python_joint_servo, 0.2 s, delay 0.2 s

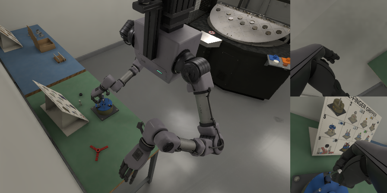R joints -38 11 111 -23 -47 58, 248 -375 138, 0 1 -100, 80 -60 0, 5, tips 15 36 125, 21 56 126, 5 56 125, -12 43 56, -28 40 51. L joints 9 40 127 -145 92 -157, 440 270 409, 0 0 -100, -100 0 0, 96, tips 15 12 123, 26 -105 124, 5 -106 125, -16 -106 122, -40 -102 103. Torso joints 737. Base. Camera 650 517 1193, -50 -48 -72, -73 68 5
right.servo_j([-0.662, 0.193, 1.929, -0.397, -0.822, 1.009])
right.gripper.move(0.005)
right.move_thumb(0.015, 0.036, 0.125)
right.move_index(0.021, 0.056, 0.126)
right.move_middle(0.005, 0.056, 0.125)
right.move_ring(-0.012, 0.043, 0.056)
right.move_little(-0.028, 0.040, 0.051)
left.servo_j([0.163, 0.705, 2.209, -2.530, 1.600, -2.745])
left.gripper.move(0.096)
left.move_thumb(0.015, 0.012, 0.123)
left.move_index(0.026, -0.105, 0.124)
left.move_middle(0.005, -0.106, 0.125)
left.move_ring(-0.016, -0.106, 0.122)
left.move_little(-0.040, -0.102, 0.103)
torso.move(0.737)
base.move(0.000, 0.000, 0.000)

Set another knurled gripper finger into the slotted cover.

right.servo_j([-0.416, -0.002, 1.797, -0.660, -1.414, 1.682])
right.gripper.move(0.000)
right.move_thumb(0.018, 0.051, 0.120)
right.move_index(0.020, 0.046, 0.122)
right.move_middle(0.005, 0.050, 0.121)
right.move_little(-0.027, 0.039, 0.051)
left.servo_j([0.164, 0.703, 2.209, -2.530, 1.601, -2.745])
